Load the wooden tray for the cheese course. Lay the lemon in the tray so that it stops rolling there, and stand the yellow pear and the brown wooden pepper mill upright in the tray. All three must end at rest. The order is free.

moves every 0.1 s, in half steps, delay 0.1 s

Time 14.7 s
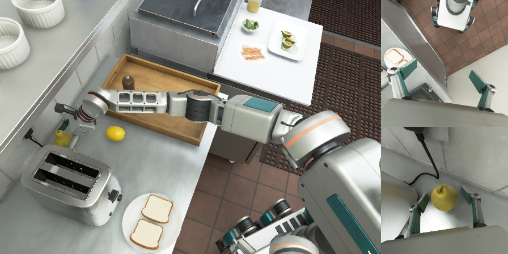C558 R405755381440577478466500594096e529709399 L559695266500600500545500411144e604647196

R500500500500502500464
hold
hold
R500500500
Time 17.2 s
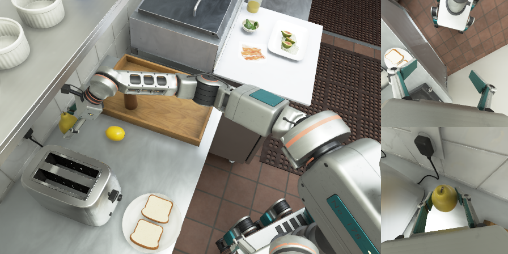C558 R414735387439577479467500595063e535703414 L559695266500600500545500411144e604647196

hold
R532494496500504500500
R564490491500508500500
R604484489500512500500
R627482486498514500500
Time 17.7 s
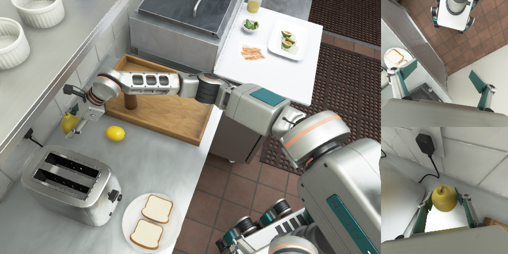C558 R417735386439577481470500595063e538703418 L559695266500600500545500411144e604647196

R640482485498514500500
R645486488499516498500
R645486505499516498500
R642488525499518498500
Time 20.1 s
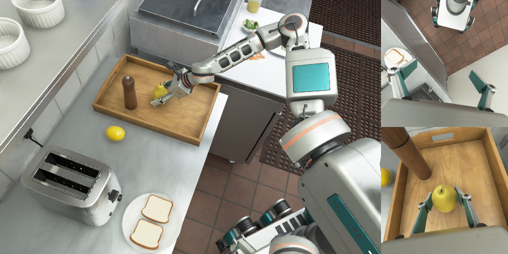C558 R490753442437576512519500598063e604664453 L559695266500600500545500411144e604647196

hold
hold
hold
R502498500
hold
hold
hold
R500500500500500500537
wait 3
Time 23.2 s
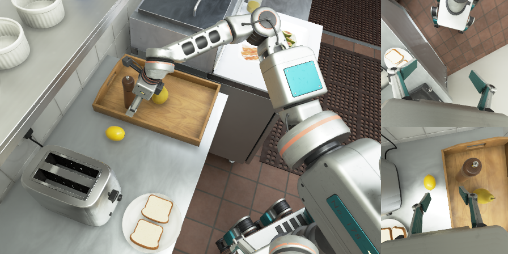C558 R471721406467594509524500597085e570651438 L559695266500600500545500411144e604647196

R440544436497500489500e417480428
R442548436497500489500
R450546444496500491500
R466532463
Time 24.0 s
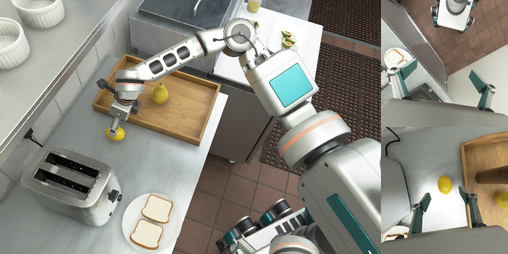C558 R458732392475597506525500597085e550649421 L559695266500600500545500411144e604646196

hold
R494518501
R489544503
R481572503
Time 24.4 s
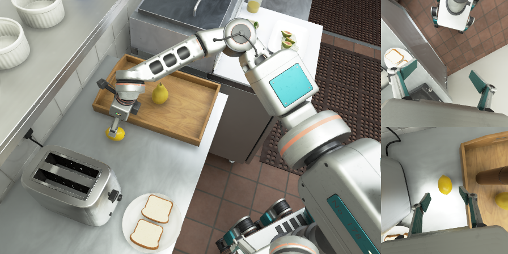C558 R458733392475597506525500597085e550649421 L559695266500600500545500411144e604647196

R474590504
R474590504
R479578503
R484564504
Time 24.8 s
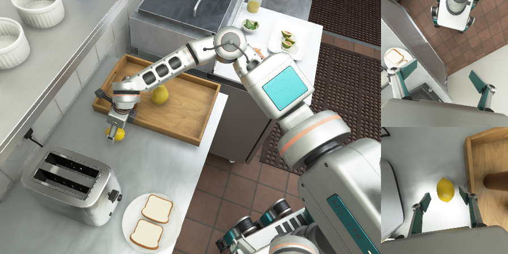C558 R454747393476597507525500597085e544655419 L559695266500600500545500411144e604647196

R487550503
R491536504
hold
R498506500
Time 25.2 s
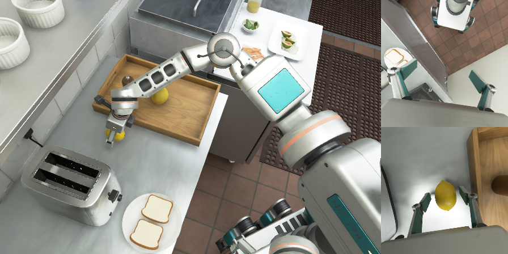C558 R452755393475597506525500597085e541659417 L559695266500600500545500411144e604647196

R500500498500500500468
hold
hold
hold
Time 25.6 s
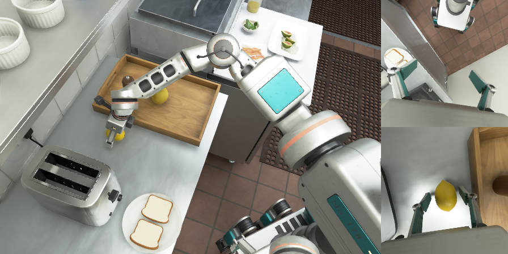C558 R452756393475597506525500597076e541660417 L559695266500600500545500411144e604647196

hold
hold
hold
R501484502
R503464505
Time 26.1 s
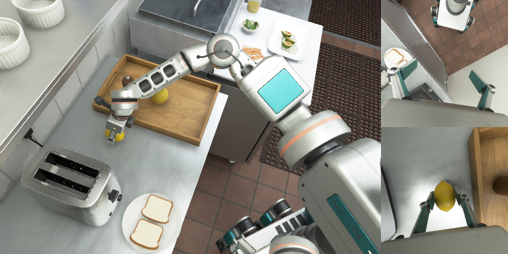C558 R452756393475597506525500597054e541660417 L559695266500600500545500411144e604647196

R513436515
R524418529e542476537
R535412542
R538416546
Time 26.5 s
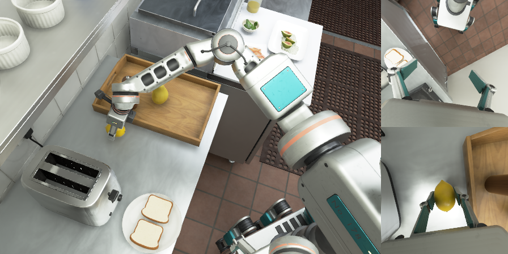C558 R454747395475597506525500597054e544656420 L559695266500600500545500411144e604647196

R530438538
hold
hold
hold
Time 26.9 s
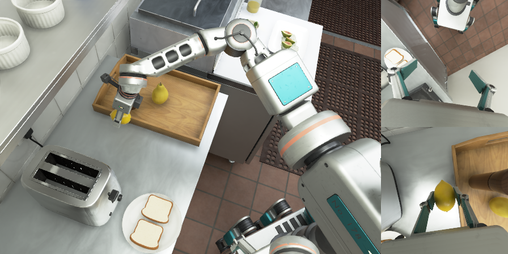C558 R459736402475597506525501597054e552654426 L559695266500600500545500411144e604647196

hold
R502498500
hold
hold
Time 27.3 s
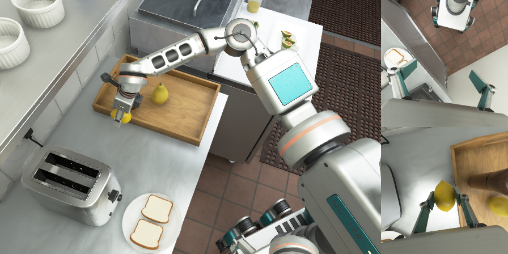C558 R459736402475597506525500597054e552654426 L559695266500600500545500411144e604647196

R528498513
R558498525
R584498533e574494558
R596500538e582470545
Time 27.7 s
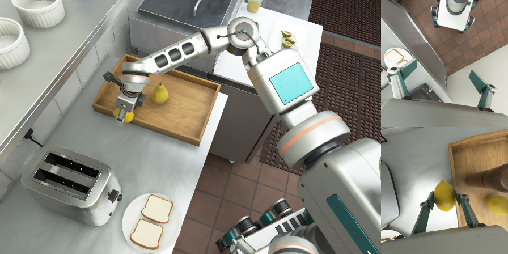C558 R462736404475597507525500597054e556654430 L559696266500600500545500411144e604647196

R603500542e591448533
R616500547e604444530
R627500554e615446528
R632500557e623452526
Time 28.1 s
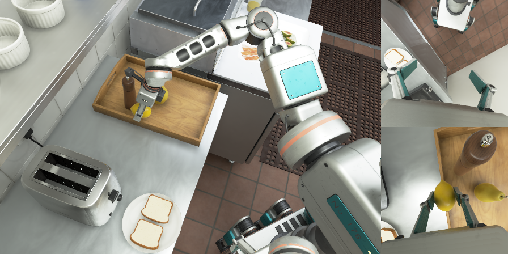C558 R479736410474596506525500597054e571648437 L559696266500600501545500411144e604647196

R634500558e626462523
R633500555
R633502555
R633504555
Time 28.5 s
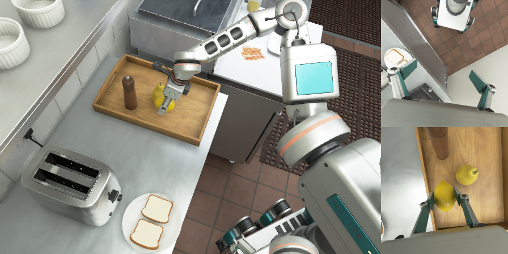C558 R501736420474596506525500597054e592641441 L559695266500600500545500411144e604647196

R623518551
R603546542
R571570530
R539580516
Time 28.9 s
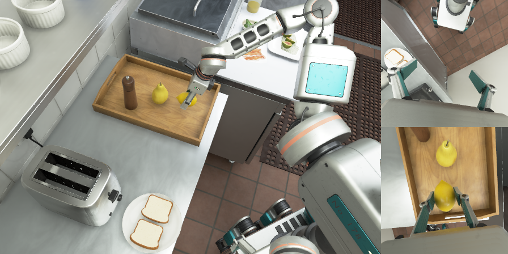C558 R522738428474596506525500597054e612637441 L559695266500600500545500411144e604647196

R515572506
R504556501
R502536500
R502518500
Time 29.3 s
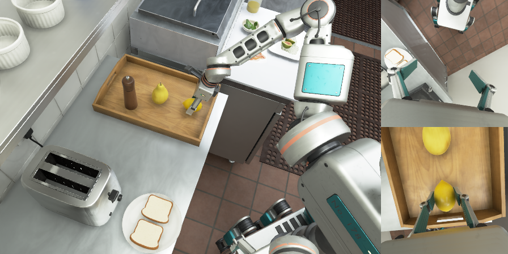C558 R527751430475597506525500597054e610640443 L559695266500600500545500411144e604647196

R500506500
hold
hold
hold
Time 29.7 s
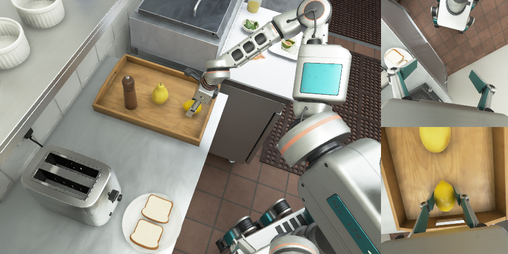C558 R527754430475597506525500597054e609640443 L559695266500600500545500411144e604647196

R500500500500500500536
hold
hold
hold
hold
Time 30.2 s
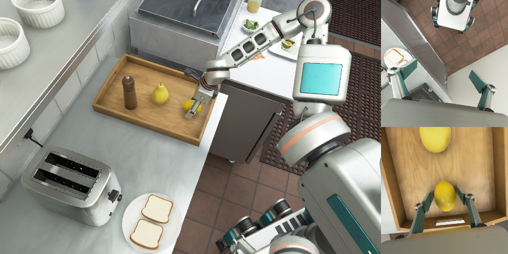C558 R527753430475597506525500597088e609640443 L559695266500600500545500411144e604647196

hold
R502490500
R504470499
R509442498e540482487
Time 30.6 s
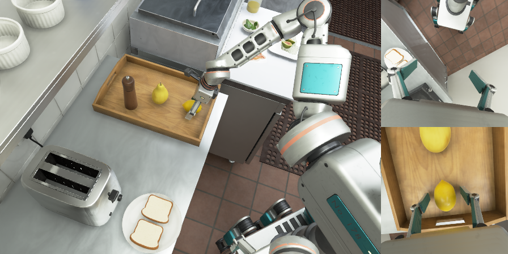C558 R527753431475597506525500597091e609640443 L559695266500600500545500411144e604647196

R514416495
R518398494500500500540
R518388494500500500540e574488485
R518390494500500500540e574514500
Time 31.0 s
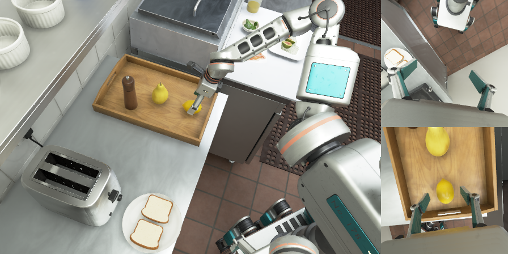C558 R529741430475597507525500597091e617636440 L559695266500600500545500411144e604647196

R517402496498500500538e566538514
R513426499e546536515
R506456499e524524512
R502482499
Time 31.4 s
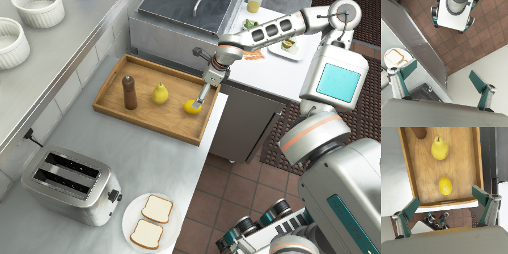C558 R532724429475596506525500597144e628640440 L559695266500600500545500411144e604647196

hold
hold
hold
hold
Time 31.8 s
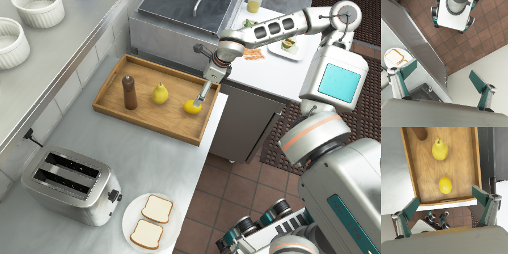C558 R532722429475597506525500597144e629641441 L559695266500600500545500411144e604647196

hold
hold
hold
hold
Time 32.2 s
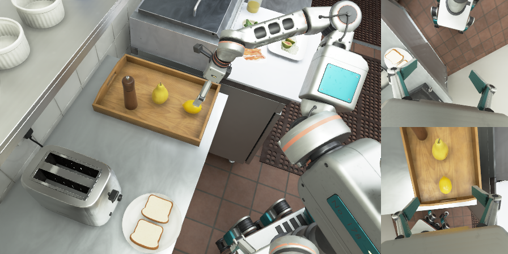C558 R532722429475597506525500597144e629641441 L559695266500600500545500411144e604647196

hold
hold
hold
hold
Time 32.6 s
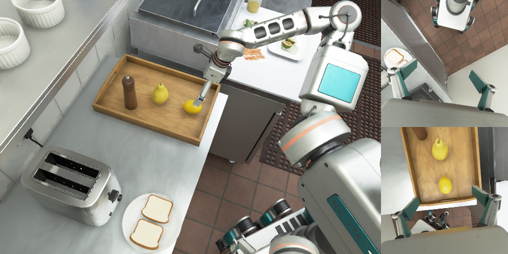C558 R532722429475597506525500597144e629641441 L559695266500600500545500411144e604647196

done
